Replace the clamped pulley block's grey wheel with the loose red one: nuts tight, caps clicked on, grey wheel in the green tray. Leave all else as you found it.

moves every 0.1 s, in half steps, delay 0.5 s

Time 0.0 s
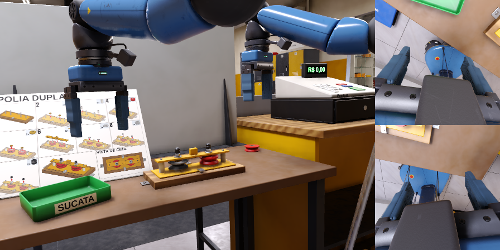C508 R554512445500600500568500574094e612479396 L460523387500600500567500574094e519472335

hold
B502501500
B508505500
B516509500
B523513500
R490502502 B528515500
B530516500
B529516500
B525514500
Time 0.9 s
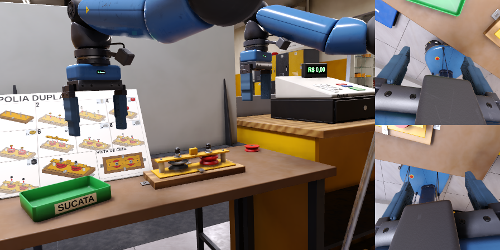C508 R552512446499600500568500574094e610479396 L458522388500600500567500574094e517472335

B519511500
B512507500
hold
hold
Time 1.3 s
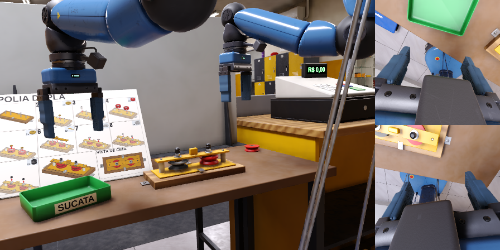C508 R537512449500600500567500574094e597479399 L443523391500600500567500574094e504472338

hold
hold
hold
hold
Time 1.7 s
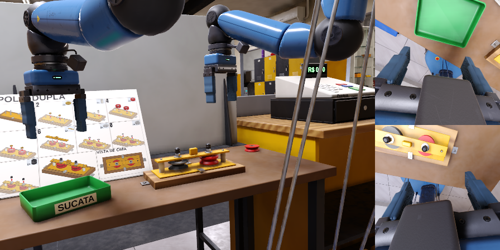C508 R529512451500600500567500574094e587479402 L434523393500600500567500574094e494472340

R497502500 L497502500
R500510500e500510500 L500510500e500510500
R503524500e500526500 L503524500e500528500
R503540500e501540499 L503538500e500540500
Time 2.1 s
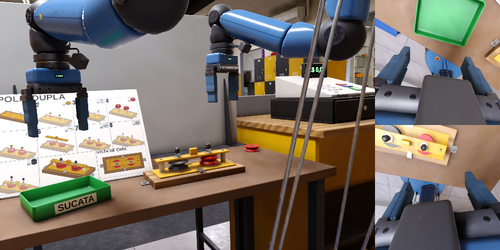C508 R530512451500600500567500574094e587479402 L436522393500600500567500574094e494472340

R501550499e503542497 L500550500e501542499
R500550500e503540497 L500550500e501540499
R497540500e500538500 L500540500e500540500
R499536499e500540500 L500536500e500540500
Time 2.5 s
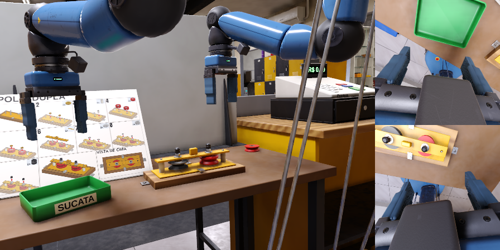C508 R529514451500600500567500574094e587480402 L435525393500600500567500574094e494473340

R501538499e500540500 L500538500e500540500
R503532500e499540501 L501532499e500540500
R501518501e497532503 L500518500e499532501
hold
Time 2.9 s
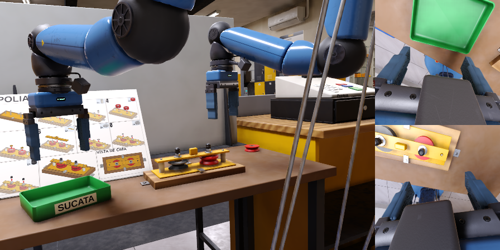C508 R530525451500600500567500574094e588488401 L435535393500600500567500574094e495482340

hold
hold
L501500499
R500500500500500500460
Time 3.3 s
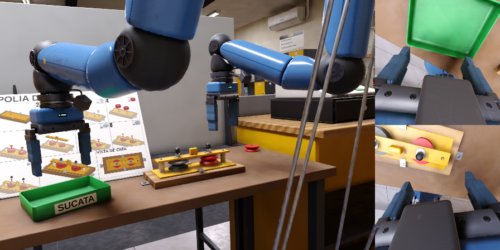C508 R530532451500600500567500574094e588497401 L435543393500600500567500574094e494491340

R492504500500504500460
R479508503500510500460
R465514503500526500500
R453520504500548500460
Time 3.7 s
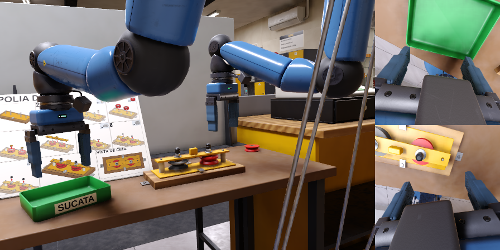C508 R530532451500600500567500574094e587499402 L435543393500600500567500574094e494493340

R456518501500550500460
R470512497500538500469
R484506497501522501500
hold
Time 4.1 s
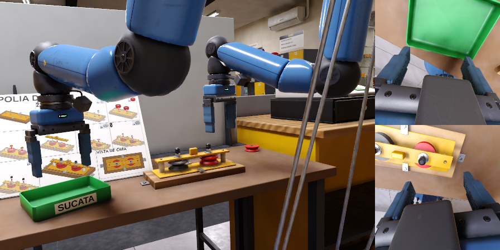C508 R526533452500600500572500569082e586499403 L435543393500600500567500574094e494493340

R500500497499502501500
hold
R500500500500500500500
R500508500
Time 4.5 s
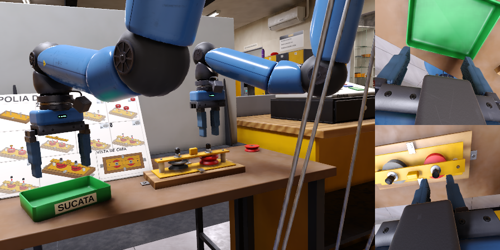C508 R518537452500600500590499543029e581498406 L435543393500600500567500574094e494493340

R500520500
R500528500
R497534500
R497530500
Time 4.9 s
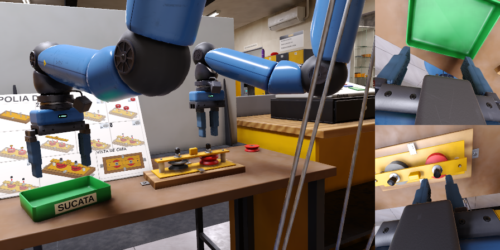C508 R518537451500600500591500541029e581498406 L435543393500600500567500574094e494493340

R497518500
R500508500
R500502500
hold
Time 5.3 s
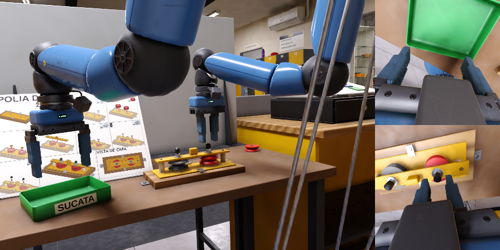C508 R518542451500600500591500541029e581498405 L435543393500600500567500574094e494493340

R500498500500500500471
hold
R500500500
hold
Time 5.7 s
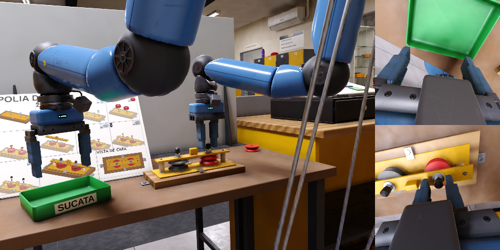C508 R517546451500600500591500541029e582498405 L435543393500600500567500574094e494493340

hold
hold
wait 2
R499492499
R499484499
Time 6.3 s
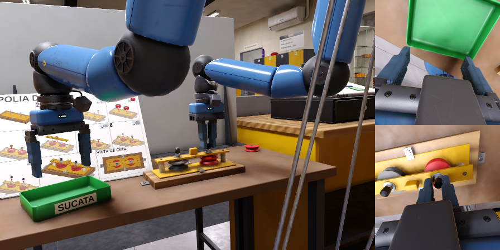C508 R518546452500600500591500541015e582498405 L435543393500600500568500574094e494493340

R499472499
R501468496
R519478485
R535496473
R549516461
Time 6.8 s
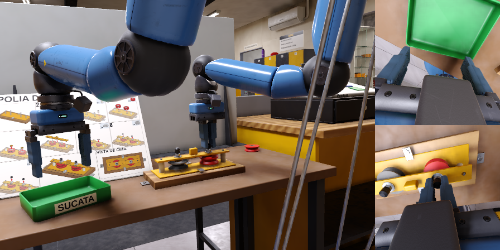C508 R518545452500600500591500541014e582498405 L435543393500600500567500574094e494493340

R556532456
R554546457
R549554461
R544558467
